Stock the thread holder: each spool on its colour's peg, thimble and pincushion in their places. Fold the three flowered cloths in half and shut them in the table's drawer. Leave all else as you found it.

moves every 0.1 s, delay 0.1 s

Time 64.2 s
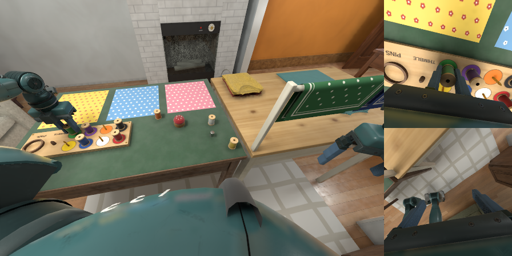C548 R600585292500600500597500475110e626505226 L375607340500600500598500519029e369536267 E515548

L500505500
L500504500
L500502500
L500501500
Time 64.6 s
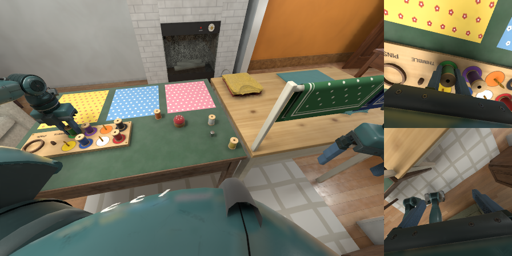C548 R600585292500600500597500475110e626505226 L375609340500600500598500519029e369536268 E515548

hold
hold
L500502500500500500521
hold
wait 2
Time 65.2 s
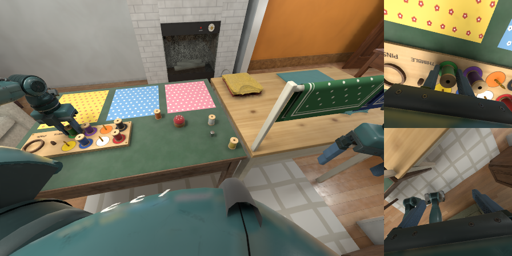C548 R600585292500600500597500475110e626505226 L375610340500600500598500519044e369536268 E515548

L500499500
hold
hold
hold
L500496500
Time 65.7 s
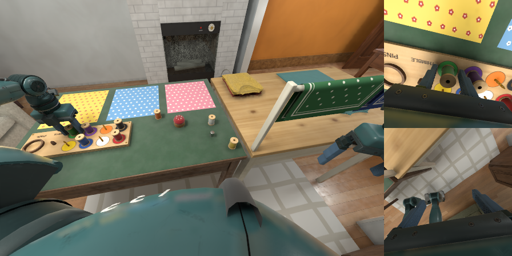C548 R600585292500600500597500475110e626505226 L375609340500600500598500519050e369536268 E515548

L500492500500500500504
L501485500
L502479501
L508475503
